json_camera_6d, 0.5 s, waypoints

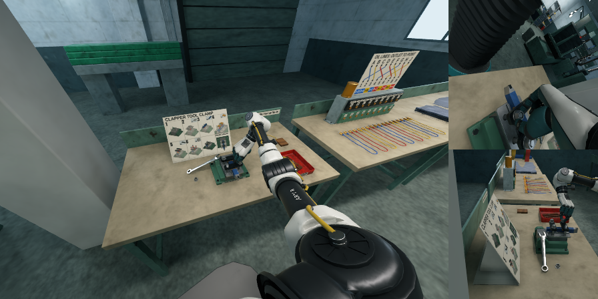R 85 61 813, -17 63 76, -69 47 -55, 6, tips 15 31 124, 15 61 125, 6 44 73, -10 40 65, -21 39 58. Base. Camera 1568, 0 -76 -65
{"arm": {"position": [0.085, 0.061, 0.813], "rotation": [0.705, 0.614, -0.354, -0.688, 0.472, -0.552], "gripper": 0.006, "thumb": [0.015, 0.031, 0.124], "index": [0.015, 0.061, 0.125], "middle": [0.006, 0.044, 0.073], "ring": [-0.010, 0.040, 0.065], "little": [-0.021, 0.039, 0.058]}, "base": [0.000, 0.000, 0.000]}

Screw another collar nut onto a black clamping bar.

{"arm": {"position": [0.086, 0.062, 0.812], "rotation": [0.289, 0.779, -0.556, -0.955, 0.195, -0.224], "gripper": 0.000, "thumb": [0.016, 0.045, 0.120], "index": [0.017, 0.046, 0.120], "middle": [0.006, 0.044, 0.067], "ring": [-0.010, 0.040, 0.059], "little": [-0.020, 0.040, 0.054]}, "base": [0.000, 0.001, 0.000]}
